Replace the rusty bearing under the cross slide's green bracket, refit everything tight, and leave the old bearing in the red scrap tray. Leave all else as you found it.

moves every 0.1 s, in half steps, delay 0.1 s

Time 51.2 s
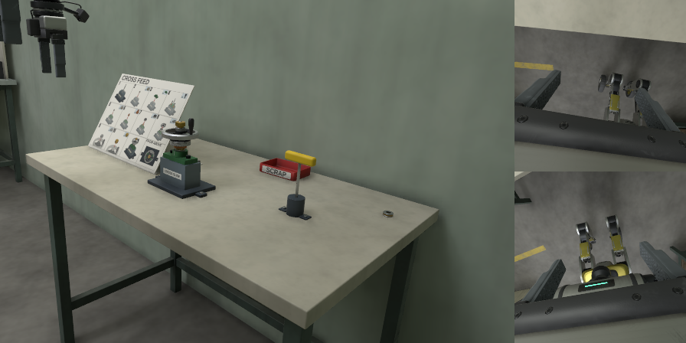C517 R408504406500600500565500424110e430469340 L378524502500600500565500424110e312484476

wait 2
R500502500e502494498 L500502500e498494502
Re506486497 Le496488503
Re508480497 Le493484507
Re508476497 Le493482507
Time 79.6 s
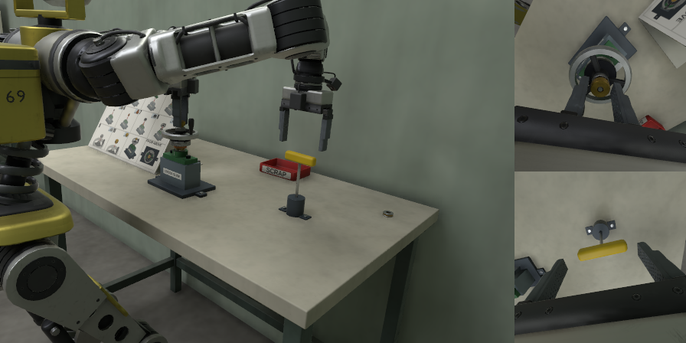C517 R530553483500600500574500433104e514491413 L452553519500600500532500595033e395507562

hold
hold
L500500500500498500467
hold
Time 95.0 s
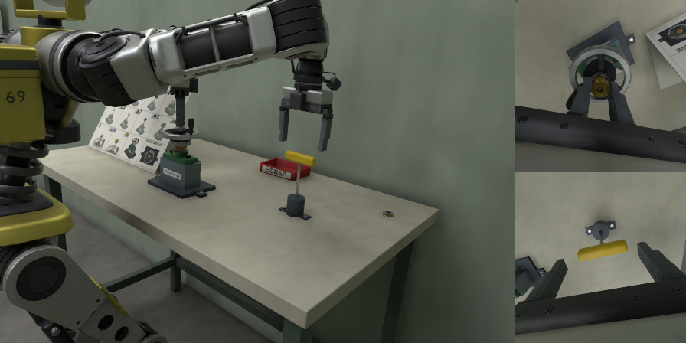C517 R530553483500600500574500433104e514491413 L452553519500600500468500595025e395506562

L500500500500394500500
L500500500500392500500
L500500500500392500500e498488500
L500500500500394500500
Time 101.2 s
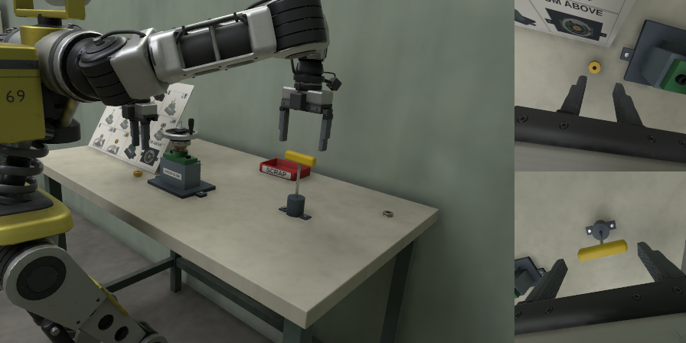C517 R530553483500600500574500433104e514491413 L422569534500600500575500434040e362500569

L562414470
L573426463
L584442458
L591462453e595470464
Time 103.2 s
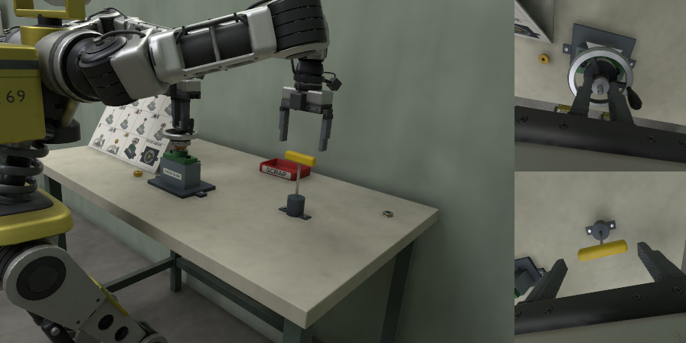C517 R530553483500600500574500433104e514491413 L452553519500600500575500434024e393491560

L491456491
L471474476
L447506457e486486502
L434536449
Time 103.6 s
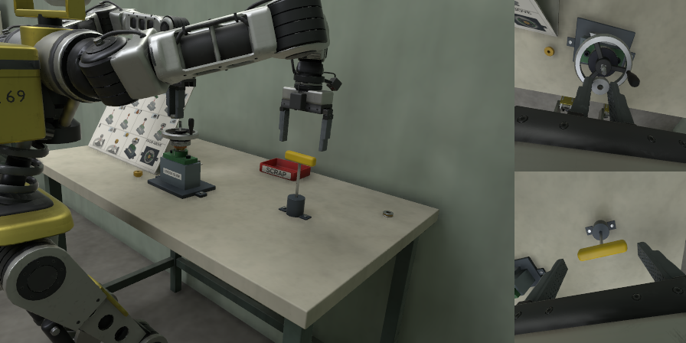C517 R530553483500600500574500433104e514491413 L446548514500600500575500434024e390488559

L432556451
L433570459
L438578468
L446586479
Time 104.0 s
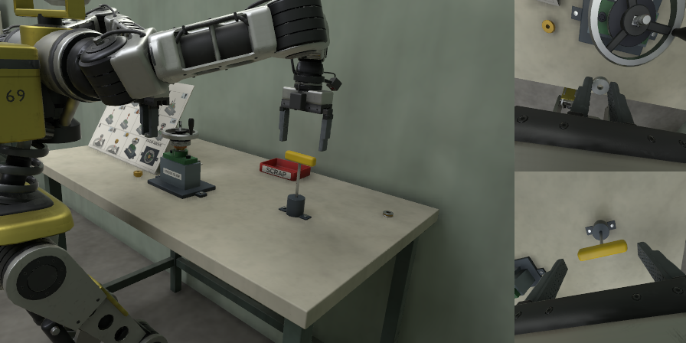C517 R530553483500600500574500433104e514491413 L431563504500600500575500434024e390492561

L453592490
L461594503e501548510
L470596514e495550511
L478586517
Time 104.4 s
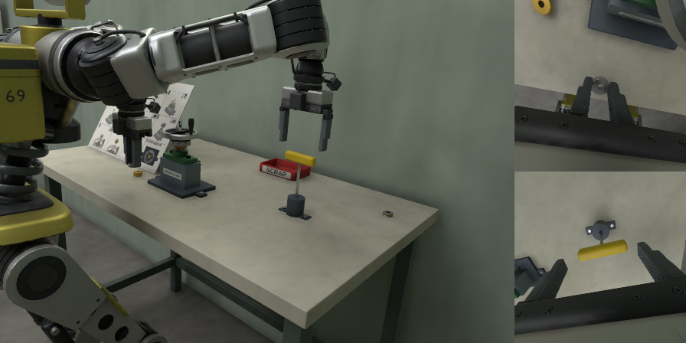C517 R530553483500600500574500433104e514491413 L422584504500600500575500434024e390503564

L488568513
L495548507
L499532504
L502518502
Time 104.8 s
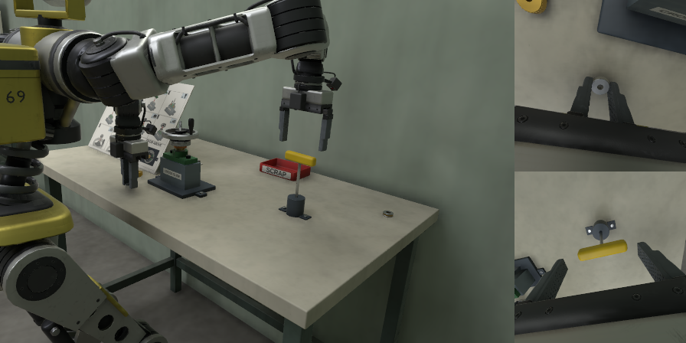C517 R530553483500600500574500433104e514492413 L421596507500600500575500434024e390511564

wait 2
L500500500
hold
L500500500500500500540
L500500500500500500540
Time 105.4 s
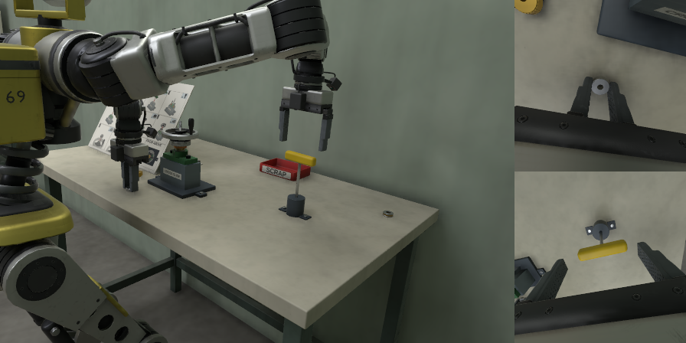C517 R530553483500600500574500433104e514492413 L421597507500600500575500434027e390512564

L500500500500500500540
L500500500500500500540
L500500500500500500528
hold
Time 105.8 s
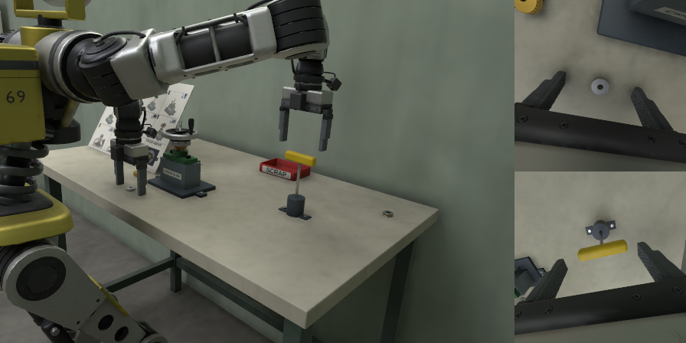C517 R530553483500600500574500433104e514492413 L421597507500600500575500434110e390512564

L500490500500502500500
L500470500500504500500
L506444503500512500500
L515418506500524500500
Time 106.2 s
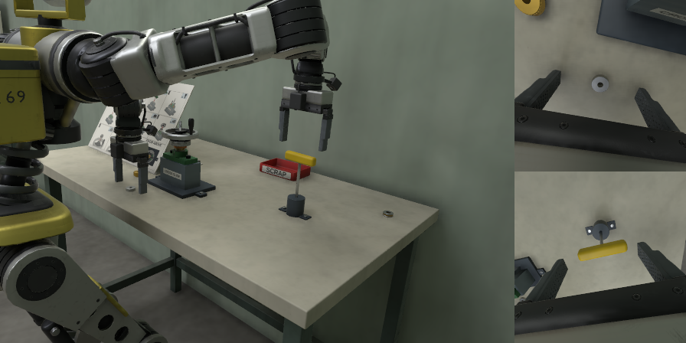C517 R530553483500600500574500433104e514492413 L421592506500600500573500432110e389507565

L527404511500532500500e485428494
L538404515500534500500e487432490
L550410519500532502500
L559414524500532502500
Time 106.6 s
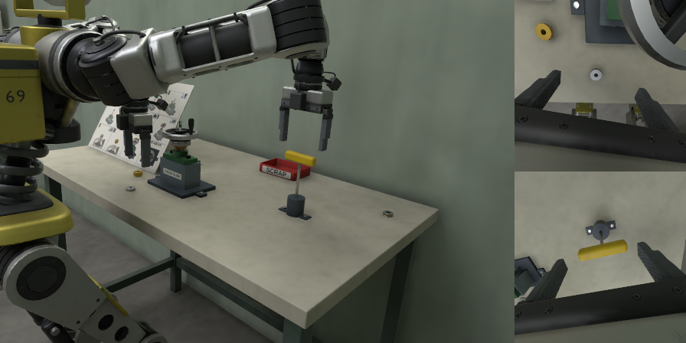C517 R530553483500600500574500433104e514491413 L428572509501600500555500417110e386493563

L567420527500534500500
L571428527500534500500
L571442527500530500500
L569460527500526500500
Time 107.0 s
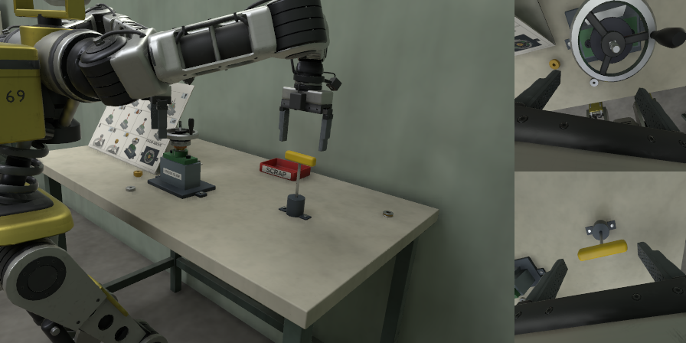C517 R530553483500600500574500433104e514491413 L442555515500600500533500406110e389489561

L552490521502520500500
L529524512502512500500
L509544505500506498500
L502542500e504514502
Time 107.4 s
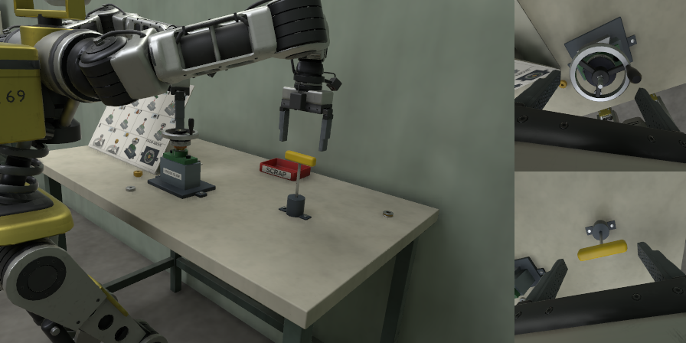C517 R530553483500600500574500433104e514491413 L452555519499600500520500402110e393492560

L500528500
hold
L500504500
hold
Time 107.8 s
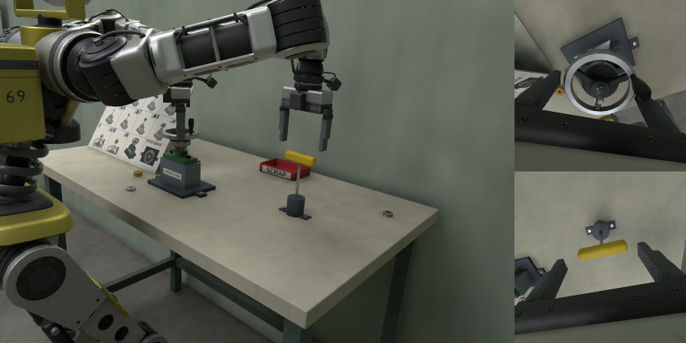C517 R530553483500600500574500433104e514491413 L452560519500600500520500402110e394493560

hold
L500500500500500500460
L500500500500500500460
L500500500500500500460
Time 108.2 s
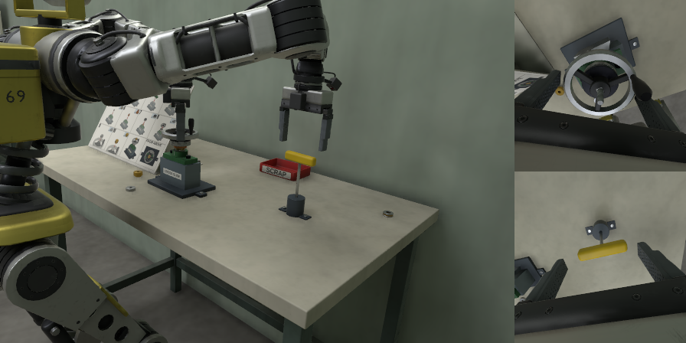C517 R530553483500600500574500433104e514491413 L452560519500600500520500402099e394493560

L500500500500500500490
L500488500500500500490
L500468500500500500490
L500446500
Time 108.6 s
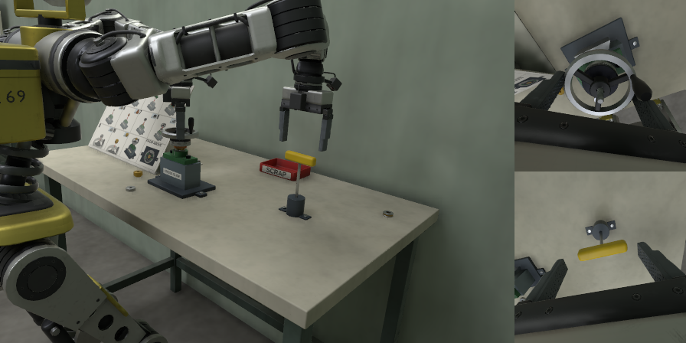C517 R530553483500600500574500433104e514491413 L452557519500600500520500402099e393492560

L500430498500498500500
L507438477500492500500
L520462442500482500500
L529490415500476500500e561476451
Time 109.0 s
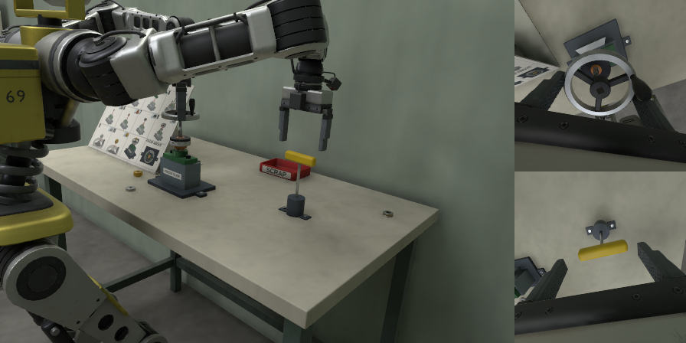C517 R530553483500600500574500433104e514491413 L454546513500600500527500404099e396486556

L531514401500472500500e570484442
L531532401500472500500e570496440
L530546405500472500500e568506438
L527558413500470500500
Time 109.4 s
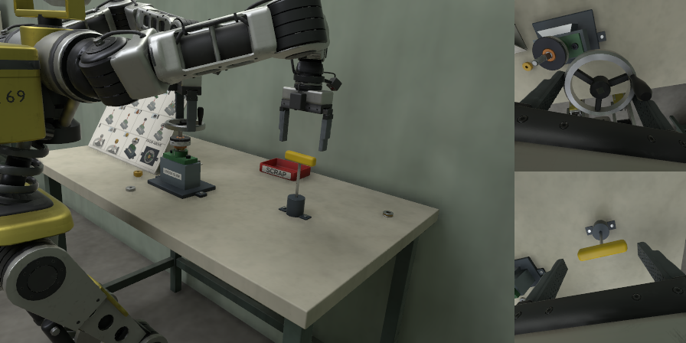C517 R530553483500600500574500433104e514491413 L461552492499600500547501411099e411485542

L524570420498470498500
L523582430498472498500
L517592444498472500500
L514600457500472500500e538546456
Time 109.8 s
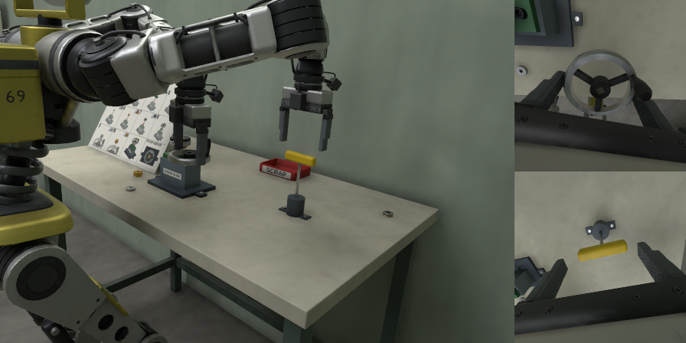C517 R530553483500600500574500433104e514491413 L465570476499600500565500424099e424493530

L510604471500472498500e532564468
L506594483500476498500e519582492
L503578494498482498500e510586503
L500558500e501568508
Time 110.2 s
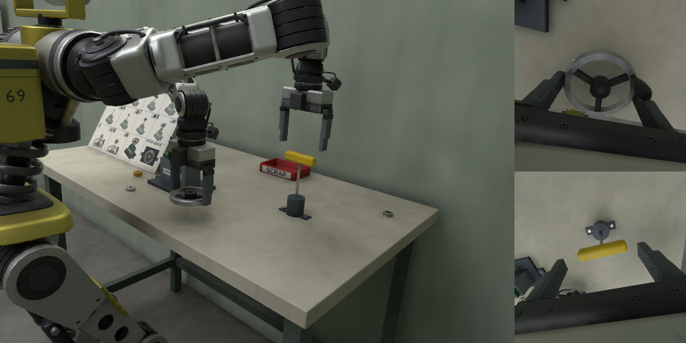C517 R530553483500600500574500433104e514491413 L467591472500600500578500437099e428509526

Re502504500 L500538502500496500500e499548506
L500520500e500530500
Le500508500
hold
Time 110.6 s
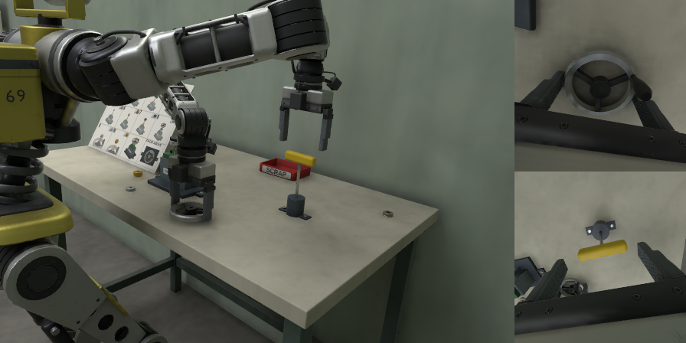C517 R530553483500600500574500433104e514492413 L467597472500600500579500438100e428516527

hold
hold
L500500500500500500511
hold
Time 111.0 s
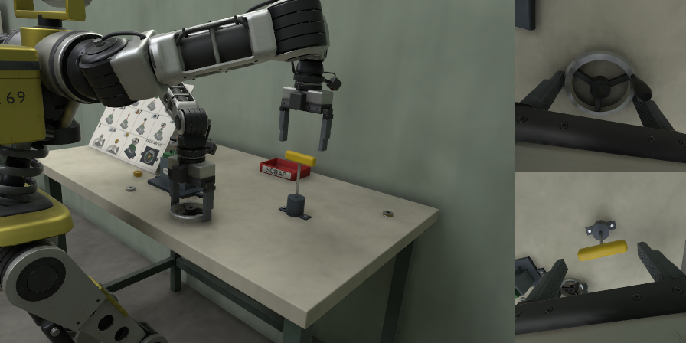C517 R530553483500600500574500433104e514492413 L467596472500600500579500438110e428516527

hold
hold
L498490500
L494472499
L478452511500502500500
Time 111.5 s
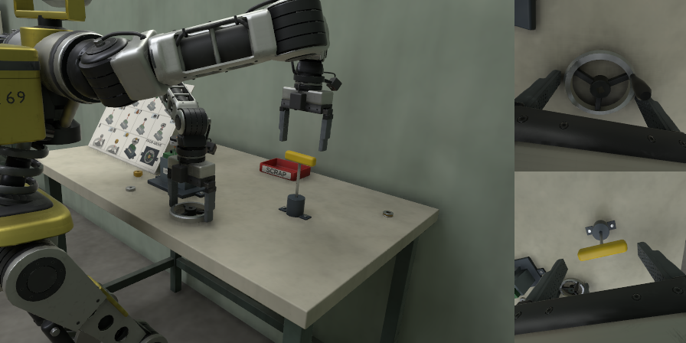C517 R530553483500600500574500433104e514492413 L467595472500600500579500438110e428514528

L458436531
L449428552500502500500
L451430566500502500500
L460432576500504500500e438452571
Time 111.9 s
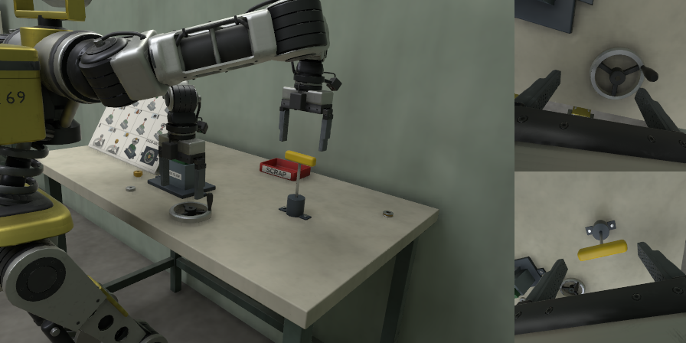C517 R530553483500600500574500433104e514492413 L458581480501600500578499437110e419504541

L465432582e433454564
L471436587500502502500e428464561
L476440590500504502500e427470553
L484444593
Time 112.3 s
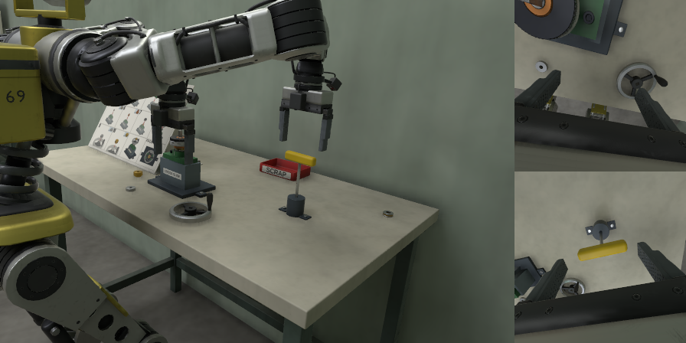C517 R530553483500600500574500433104e514492413 L451566498501600499576499435110e404496554

L492450594502502502500
L504474581502502502500
L517510557
L518534531
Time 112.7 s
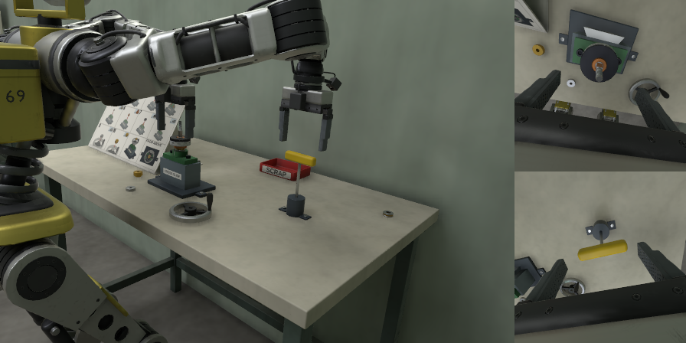C517 R530553483500600500574500433104e514492413 L450558516500600500575500434110e394495560

L511538511500500500500
L502530502
L500514500
hold
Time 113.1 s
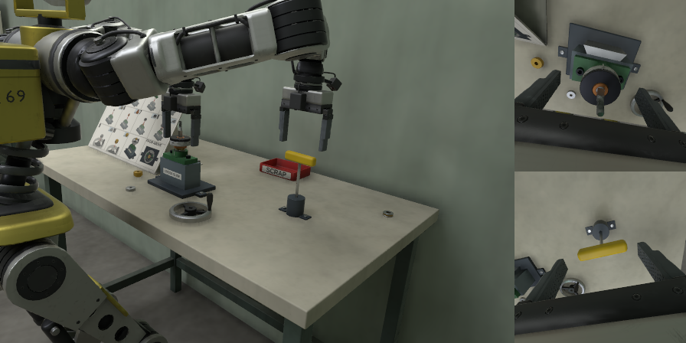C517 R530553483500600500574500433104e514492413 L452565519500600500575500434110e394499561

hold
hold
L500500500500500500460
L500500500500500500460
L500500500500500500460
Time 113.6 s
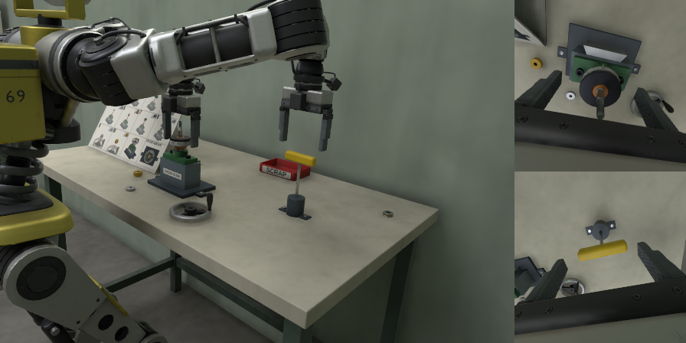C517 R530553483500600500574500433104e514492413 L452565519500600500575500434077e394499561

L500500500500500500460
L500500500500500500460
L500500500500500500490
L500496500500500500490
L500480500500500500490
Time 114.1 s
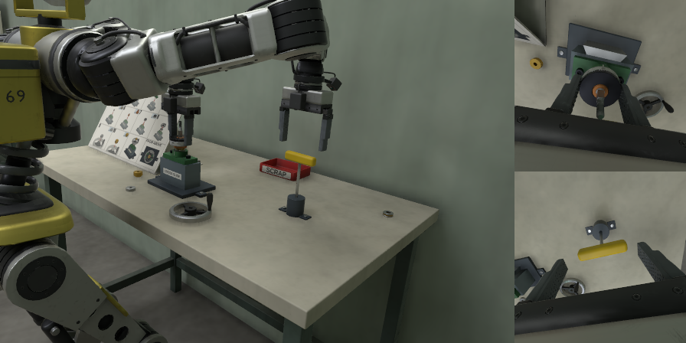C517 R530553483500600500574500433104e514492413 L452565519500600500575500434055e394499561

L500458500
L500434500
L498418500e489456493
L489426505
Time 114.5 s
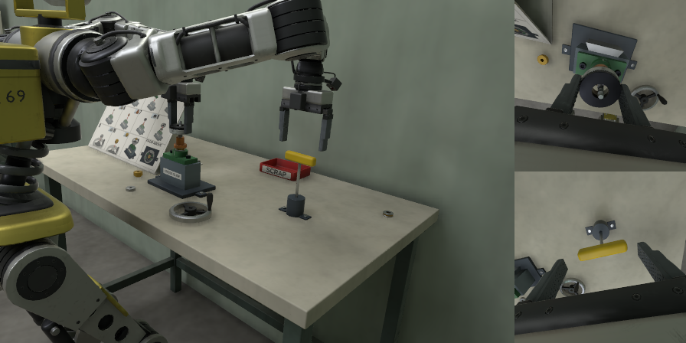C517 R530553483500600500574500433104e514492413 L452552519500600500575500434055e393492560

L476450513
L448486530
L426516545
L415540550
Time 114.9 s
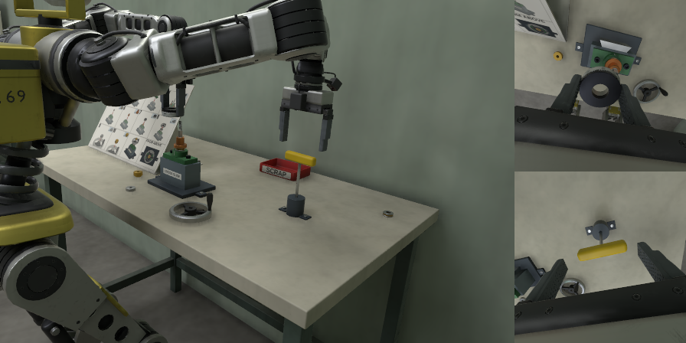C517 R530553483500600500574500433104e514492413 L441548525500600500575500434055e381491564

L417550548e408528526
L420554544e409530519
L422556542e410536513
L424562543e408538506
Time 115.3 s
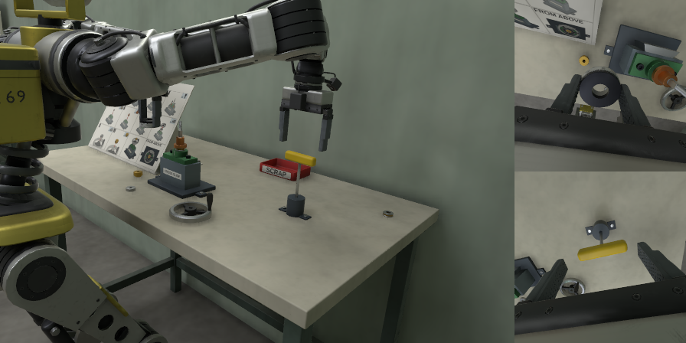C517 R530553483500600500574500433104e514492413 L423560535500600500575500434055e360499569

L428566543
L430570539
L435574536
L444580531
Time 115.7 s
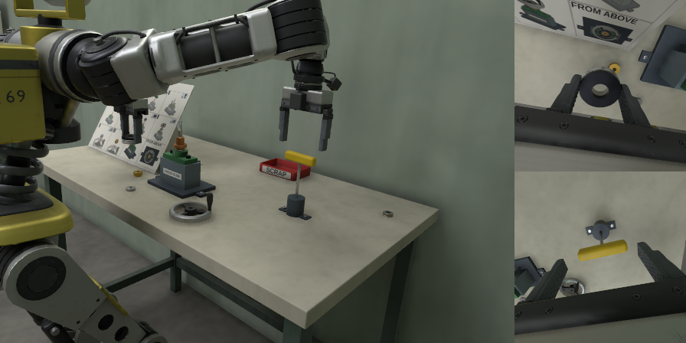C517 R530553483500600500574500433104e514492413 L408576544500600500575500434055e341508568

L452582526
L470574516
L489560509
L498540502e510508503
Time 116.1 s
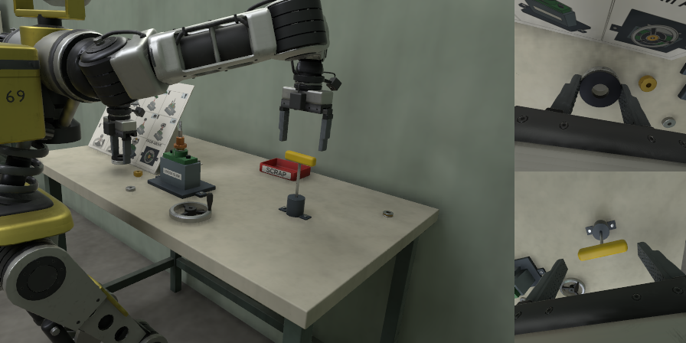C517 R530553483500600500574500433104e514492413 L401593548500600500575500434055e335515566

L500524500
L500510500
hold
hold
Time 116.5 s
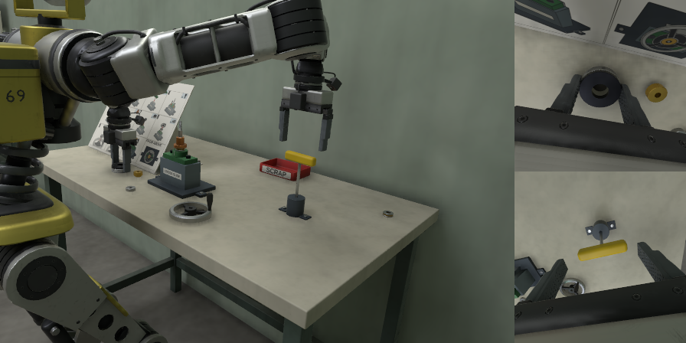C517 R530553483500600500574500433104e514492413 L401597548500600500575500434055e336515566

hold
L502500500500500500517
hold
L500500500
hold
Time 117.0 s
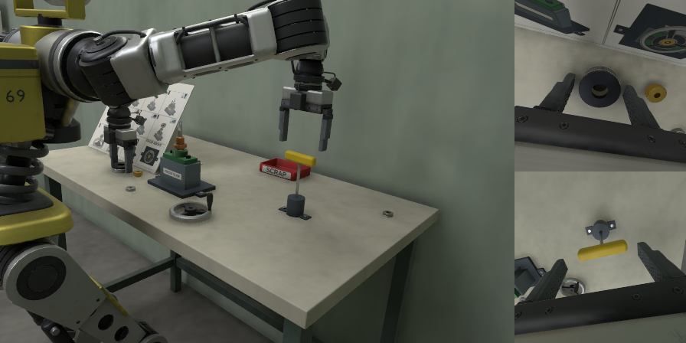C517 R530553483500600500574500433104e514492413 L401597548500600500575500434072e336515566

L500490500
L500474500
L509456489
L528442473
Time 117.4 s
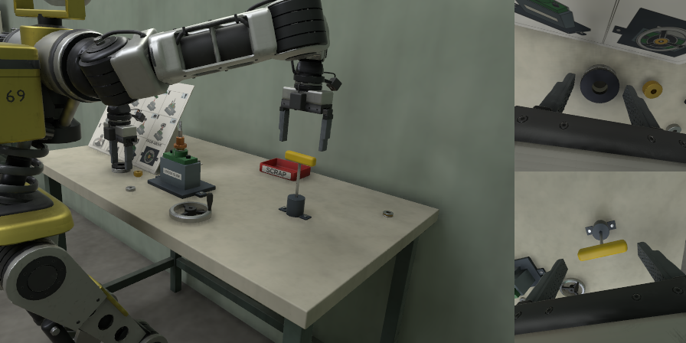C517 R530553483500600500574500433104e514492413 L401591547500600500575500434072e336514566

L548436460
L559438449e578470518
L566440444e595466514
L570442444e598468509
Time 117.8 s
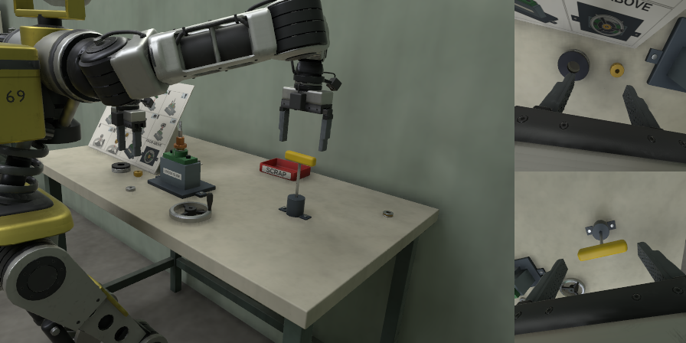C517 R530553483500600500574500433104e514492413 L414577537500600500575500434072e352508570

L572444445e599468501
L574446445e598464492
L575448447
L579450450
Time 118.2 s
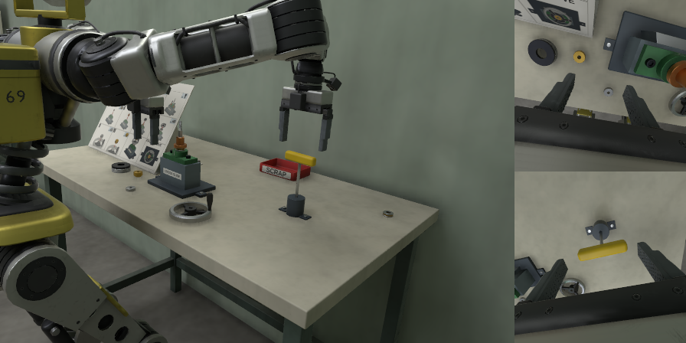C517 R530553483500600500574500433104e514492413 L430565525500600500575500434072e374500568

L582456456
L587464465
L577486482
L554516501
